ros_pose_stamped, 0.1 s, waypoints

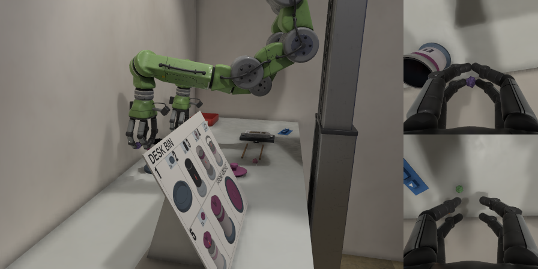R 497 -130 82, 12 0 -99, 0 100 0, 32, tips 18 -24 147, 18 24 147, -18 24 147, -18 -24 147. L 496 283 129, 6 0 -100, 20 98 1, 0, tips 19 8 143, 18 -6 142, -18 -15 146, -18 17 146. Base. Camera 61 1347 465, 21 -94 -26, -97 -22 2
right_pose: {position: {x: 0.4973, y: -0.1305, z: 0.0820}, orientation: {x: 0.001, y: 0.998, z: 0.000, w: 0.062}}
right_gripper: {position: 0.0324}
right_thumb: {thumb_x: 0.0183, thumb_y: -0.0243, thumb_z: 0.1465}
right_index: {index_x: 0.0184, index_y: 0.0241, index_z: 0.1466}
right_middle: {middle_x: -0.0184, middle_y: 0.0240, middle_z: 0.1468}
right_ring: {ring_x: -0.0184, ring_y: -0.0241, ring_z: 0.1467}
left_pose: {position: {x: 0.4959, y: 0.2834, z: 0.1292}, orientation: {x: 0.102, y: 0.994, z: 0.002, w: 0.030}}
left_gripper: {position: 0.0000}
left_thumb: {thumb_x: 0.0188, thumb_y: 0.0078, thumb_z: 0.1429}
left_index: {index_x: 0.0184, index_y: -0.0058, index_z: 0.1419}
left_middle: {middle_x: -0.0184, middle_y: -0.0154, middle_z: 0.1462}
left_ring: {ring_x: -0.0184, ring_y: 0.0173, ring_z: 0.1462}
base: {forward: 0.0000, left: 0.0000, turn_left: 0.000}

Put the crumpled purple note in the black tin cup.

right_pose: {position: {x: 0.4970, y: -0.1303, z: 0.0819}, orientation: {x: -0.003, y: 0.998, z: -0.002, w: 0.058}}
right_gripper: {position: 0.0328}
right_thumb: {thumb_x: 0.0183, thumb_y: -0.0241, thumb_z: 0.1462}
right_index: {index_x: 0.0184, index_y: 0.0249, index_z: 0.1469}
right_middle: {middle_x: -0.0184, middle_y: 0.0243, middle_z: 0.1469}
right_ring: {ring_x: -0.0184, ring_y: -0.0245, ring_z: 0.1468}
left_pose: {position: {x: 0.4868, y: 0.1890, z: 0.1392}, orientation: {x: 0.103, y: 0.994, z: -0.003, w: 0.026}}
left_thumb: {thumb_x: 0.0188, thumb_y: 0.0067, thumb_z: 0.1424}
left_index: {index_x: 0.0184, index_y: -0.0037, index_z: 0.1409}
left_middle: {middle_x: -0.0184, middle_y: -0.0014, middle_z: 0.1409}
left_ring: {ring_x: -0.0184, ring_y: 0.0029, ring_z: 0.1406}
base: {forward: 0.0000, left: -0.0002, turn_left: 0.000}
